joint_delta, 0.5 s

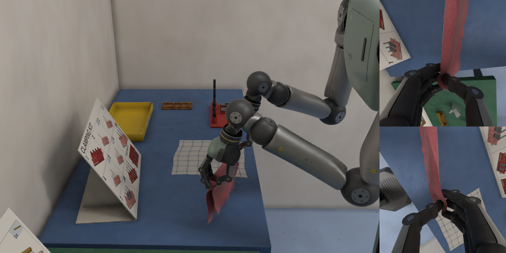R joints 1 8 -28 125 11 -104 37, 458 -95 1015, 31 8 -95, 91 -33 27, 0, tips 0 -7 142, 23 5 145, 0 11 147, -23 3 144. L joints 8 0 -17 114 -3 -103 1, 527 110 1014, 31 -5 -95, -89 33 -31, 0, tips 0 7 143, 23 -4 144, 0 -10 147, -23 -3 144. Torso joints 905. Base. Camera 518 1167 1699, 6 -90 -43, -100 -6 -2

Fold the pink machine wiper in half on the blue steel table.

R500500500500500500500501t500507497i500499499m500492497r500500500 L500500500500500500500501t500493497i500500500m500508497r500501500 B500500500
